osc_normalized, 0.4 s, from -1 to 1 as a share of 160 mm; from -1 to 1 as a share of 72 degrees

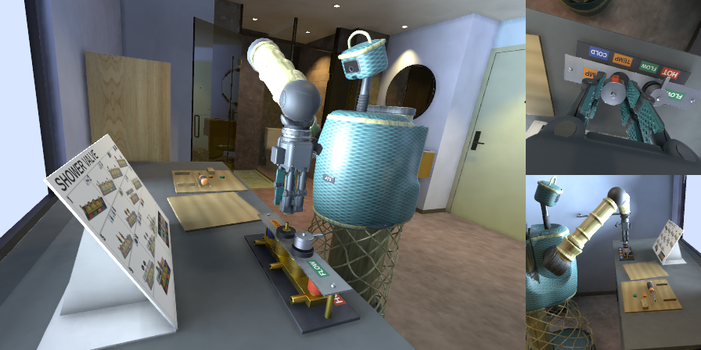R 659 242 152, -2 -1 -100, 31 95 -2, 36. Base. Camera 1075 663 364, -60 -76 -25, -80 60 9

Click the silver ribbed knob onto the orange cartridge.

[0.021, 0.076, -0.064, -0.001, -0.004, -0.115, 0.53, 0.000, 0.000, 0.000]
